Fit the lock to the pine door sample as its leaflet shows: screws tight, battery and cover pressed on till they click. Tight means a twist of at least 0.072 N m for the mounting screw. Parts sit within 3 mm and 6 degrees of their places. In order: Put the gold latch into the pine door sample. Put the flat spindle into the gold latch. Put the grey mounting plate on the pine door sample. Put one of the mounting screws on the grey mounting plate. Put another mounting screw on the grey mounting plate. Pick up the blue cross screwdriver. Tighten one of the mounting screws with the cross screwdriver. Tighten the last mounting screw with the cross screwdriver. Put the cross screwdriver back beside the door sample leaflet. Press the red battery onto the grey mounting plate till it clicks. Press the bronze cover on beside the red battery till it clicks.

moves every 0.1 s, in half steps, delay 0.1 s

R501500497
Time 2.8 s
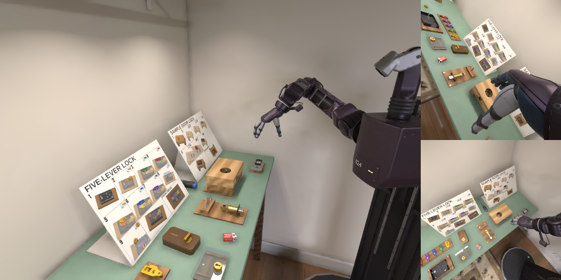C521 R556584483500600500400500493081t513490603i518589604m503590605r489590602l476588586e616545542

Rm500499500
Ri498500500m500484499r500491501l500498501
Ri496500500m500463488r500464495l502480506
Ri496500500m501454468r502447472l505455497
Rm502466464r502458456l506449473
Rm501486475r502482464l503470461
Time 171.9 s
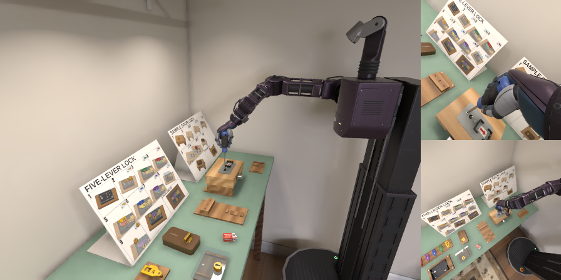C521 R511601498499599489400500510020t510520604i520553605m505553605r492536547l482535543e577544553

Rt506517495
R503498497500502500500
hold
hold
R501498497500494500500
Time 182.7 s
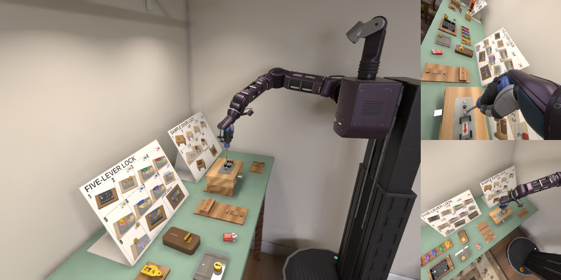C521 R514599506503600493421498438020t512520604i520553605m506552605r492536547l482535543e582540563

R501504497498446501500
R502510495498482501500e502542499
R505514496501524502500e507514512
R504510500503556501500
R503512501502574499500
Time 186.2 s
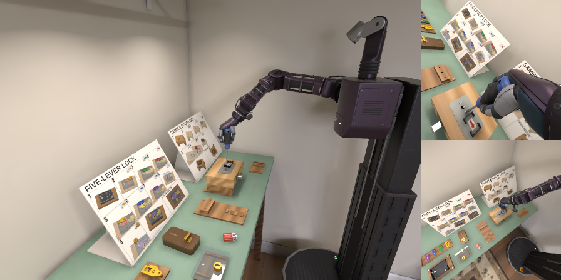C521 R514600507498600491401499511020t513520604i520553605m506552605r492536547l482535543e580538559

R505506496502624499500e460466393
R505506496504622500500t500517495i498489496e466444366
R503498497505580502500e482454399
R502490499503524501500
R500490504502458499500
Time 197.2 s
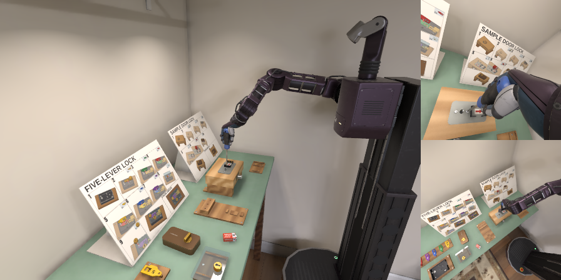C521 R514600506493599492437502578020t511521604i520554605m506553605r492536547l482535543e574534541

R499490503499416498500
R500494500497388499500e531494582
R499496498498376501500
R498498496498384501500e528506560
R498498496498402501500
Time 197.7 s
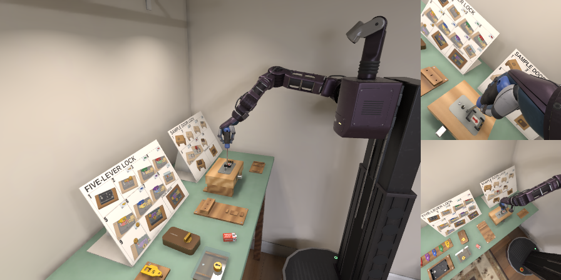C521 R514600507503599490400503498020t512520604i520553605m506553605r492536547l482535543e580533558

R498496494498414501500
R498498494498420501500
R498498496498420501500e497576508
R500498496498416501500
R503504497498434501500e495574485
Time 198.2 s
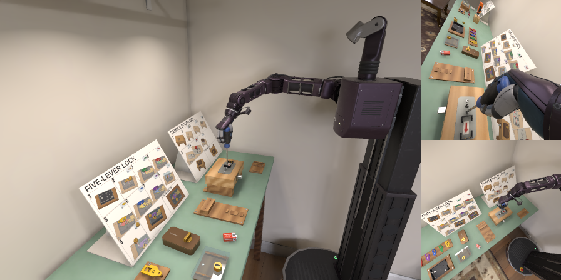C521 R514599506510599494428503431020t512520604i520553605m506553605r492536547l482535543e581546561

R502510495499476503500
R502514499501524502500
R503512501503560501500
R503512503502578499500
R503512503502586499500e503456507
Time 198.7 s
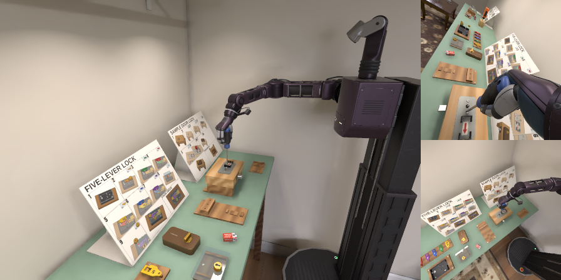C521 R514600506507599492415502448020t512520604i520553605m506552605r492536547l482535543e582547563

R505512502502590499500e498460496
R504512500502590499500
R504512500501598497500
R506512499501614497500e469488439
R507512497502622499500e461456406
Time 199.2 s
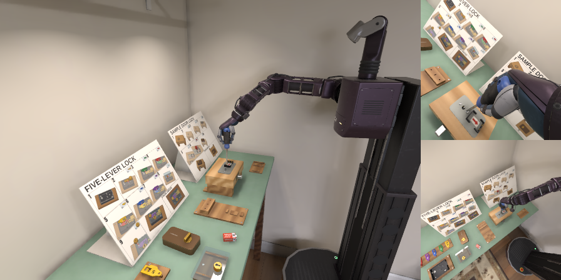C521 R514600507499599488405503531020t512520604i520553605m506553605r492536547l482535543e578541557

R507512495504624498500e461446380
R505504496504582498500e479462415
R504496498502522499500
R499494503500458500500
R497496503500410500500
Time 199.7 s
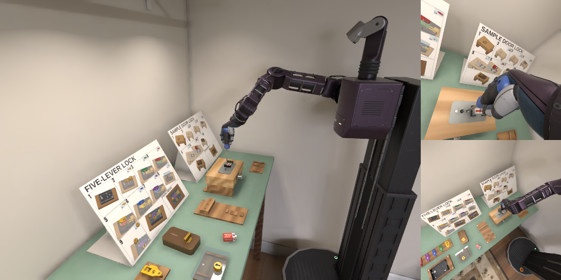C521 R514600506495599490428503570020t512520604i520553605m506552605r492536547l482535543e575532544

R499496503500384500500e530494581
R501496497498374501500
R500496496499386503500
R498498496499406503500
R498498496499414503500
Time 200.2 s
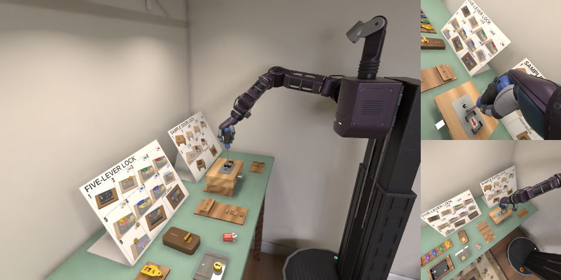C521 R514600506505599491402503479020t512520604i520553605m506552605r492536547l482535543e581534560

R498498494498418501500
R498496494498420501500e498572505
R499496494499418503500e493588490
R501504497499440503500
R504512498500482500500
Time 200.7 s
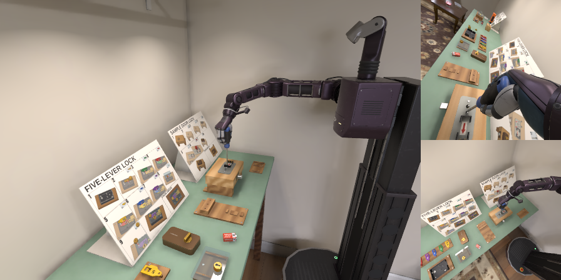C521 R513600506510599494437502423020t512520604i520553605m506552605r492536547l482535543e580550560

R502512499500528500500t500516496
R504512500502564499500e516482526
R505512502502584499500e511474521
R503512501502590499500e505480511
R504512500502592499500e497490497
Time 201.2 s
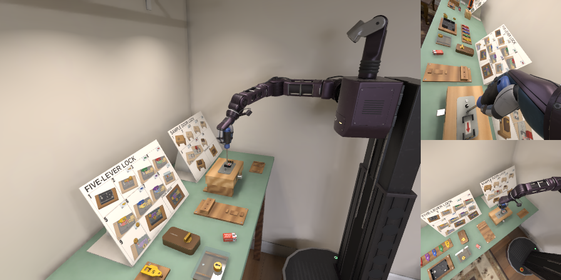C521 R514600506506599490406502465020t511520604i520553605m506552605r492536547l482535543e582546564

R504512500502594499500e487496480
R506512499502606499500e479492461
R507512497501618497500e465474430
R507512495501624497500e458450398
R507510495504614498500e466434386
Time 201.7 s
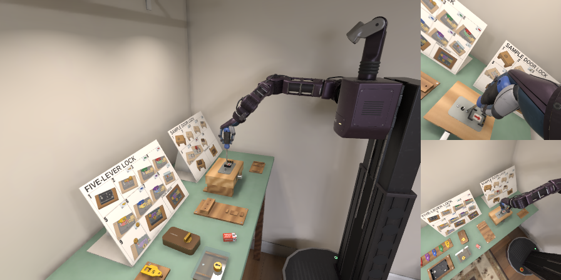C521 R514600507496599488418503558020t511521604i520554605m506553605r492536547l482535543e576539550

R505502496504566500500e483452425
R501496497502502499500
R497494503499442498500
R497496503498400501500e528486575
R498496501498378501500
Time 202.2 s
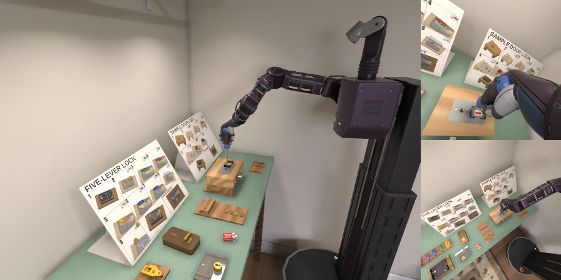C521 R514600507497599489414503550020t511520604i520553605m506552605r492536547l482535543e576532549

R501496497500376500500
R498496496499392503500e524506551
R498496494497410503500
R498496494499420503500
R500498496499422503500
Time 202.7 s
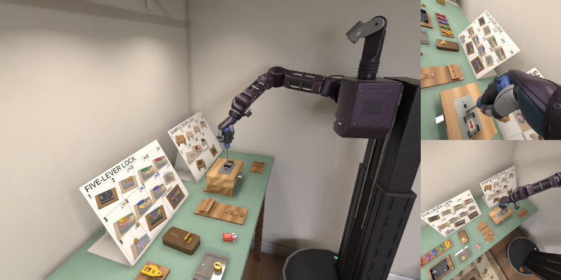C521 R514599506507599491407503462020t511520604i520553605m506552605r492536547l482535543e581535561

R500498496498418501500e497586508
R500498496498420501500e490592487
R501500497498442501500e489564479
R502498495501474502500
R503498497501492502500
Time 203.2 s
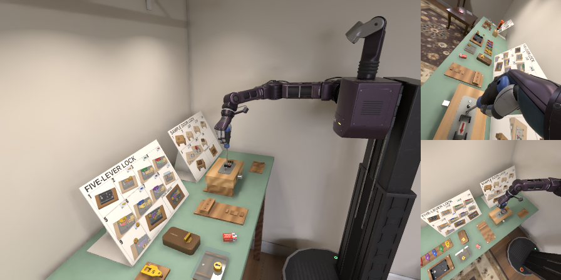C521 R514599506510599495441502420020t511520604i520553605m506552605r492536547l482535543e580551559

hold
hold
R501500497
hold
hold
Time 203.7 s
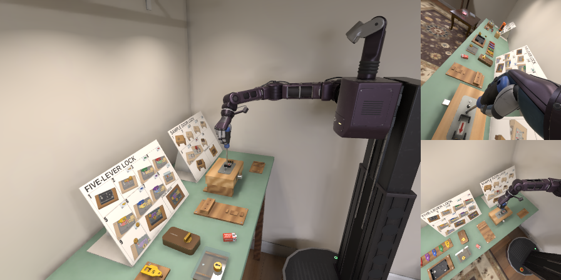C521 R514599506510599495441502419020t511520604i520553605m506552605r492536547l482535543e580552559

hold
R501500497
hold
hold
R503498497
R503500497503504501500
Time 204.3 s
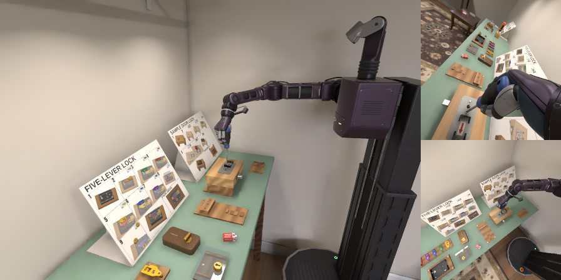C521 R514600506510599495441502419020t511520604i520553605m506552605r492536547l482535543e580552559

R501508497503514501500
R502512499501530502500
R503514501500556500500
R503514503502578499500i499491497
R503514503502588499500e506476515
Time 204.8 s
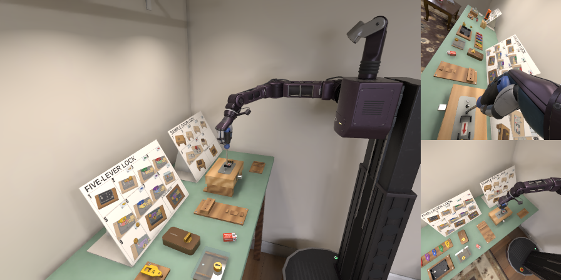C521 R514600506507599493416502446020t511520604i520553605m506552605r492536547l482535543e582547563

R503514501502592499500e497490499
R504514500499594498500e489498485
R504514500501602497500e481498467
R506514499501616497500e470488441
R507514495501624497500e460460406
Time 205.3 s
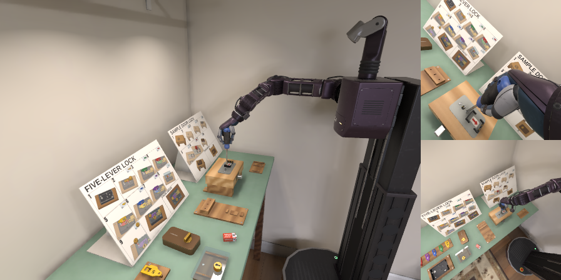C521 R514600507499599489405502532020t511520604i520553605m506553605r492536547l482535543e578543557

R507514495504624498500e463438383
R505506496504582498500e477452412
R503498497502524499500
R498496501499458498500
R499498503499410498500
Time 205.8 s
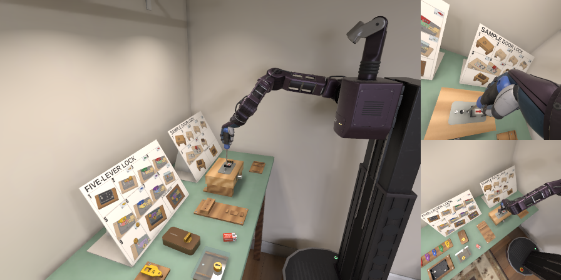C521 R514600506494599491429502570020t511520604i520553605m506553605r492536547l482535543e575534544

R501498502499384498500e531494582
R501498497500374500500
R498498496498386501500
R497498497498402501500
R497498497498416501500
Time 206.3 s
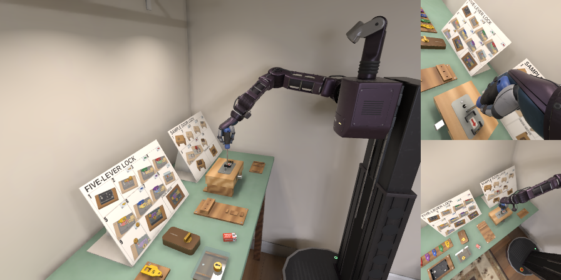C521 R514600506505599491402503478020t512520604i520553605m506552605r492536547l482535543e581535560

R498498494499420503500
R499498494499420503500
R499496494498420501500t502516496m499493497
R502502495498442501500e493576483
R503512497500482500500
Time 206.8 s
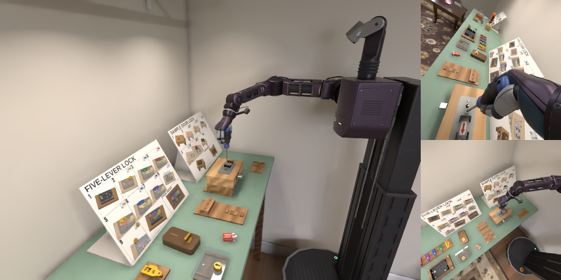C521 R513600506509599494436502423020t512520604i520553605m505552605r492536547l482535543e580550560

R503516501503528501500
R503514503503562501500
R503512503502580499500
R505514502501586497500
R505514502502590499500e494468492
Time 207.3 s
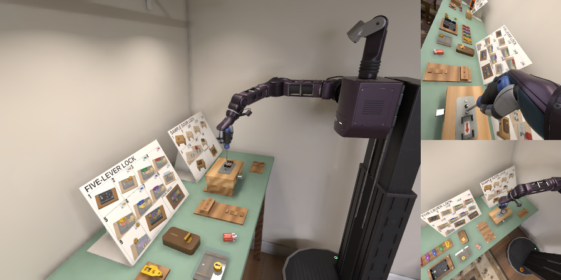C521 R513600506506599491407502463020t512520604i520554605m505552605r492536547l482535543e582546563

R506514499502594499500
R506514499502606499500
R506514498501618497500t500515496i498489496e465484430
R507514497501624497500e461450399
R507512497502620499500e464450387
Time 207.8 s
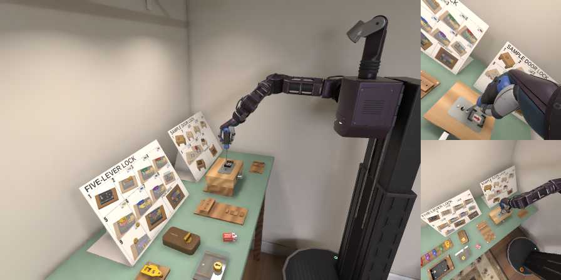C521 R514600507496599489417503556020t512521604i520554605m505553605r492536547l482535543e576538550

R506504498502572499500e483470429
R501498497502508499500
R498496501501446497500
R499498503499402498500e525492574
R499498503500380500500
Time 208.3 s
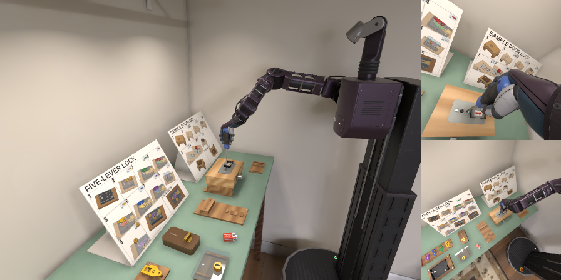C521 R514600506498599490414503551020t512520604i520554605m505552605r492536547l482535543e576533549

R500498500498378501500e532502573
R499498498498390501500
R498496496499408503500
R500498496499416503500
R500498496500418500500
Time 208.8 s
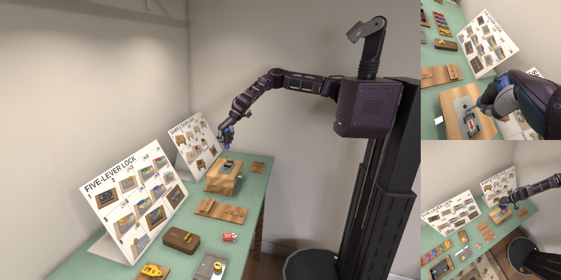C521 R514600506506599492407502462020t512520604i520553605m505552605r492536547l482535543e581537561

R498498496500418500500e496570502
R499498494499420503500e489584485
R502506495498450501500e496568486
R504512498500492500500
R503514501503536501500
